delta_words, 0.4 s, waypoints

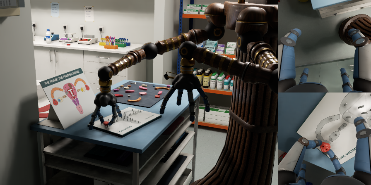R -181 726 1846, 0 100 0, 81 0 -59, 34, tips 0 -26 179, 125 0 172, 0 27 178, -125 0 172. L 220 540 1534, 0 100 0, -16 0 99, 195, tips 0 110 179, 110 0 179, 0 -110 179, -110 0 179. Base. Camera 774, 0 29 96, 100 -1 0

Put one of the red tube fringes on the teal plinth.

R right 1 down 5 tipaway 0 close 15t500504498i501500500m500495498r500500500 L right 0 tipaway 0 B500500500
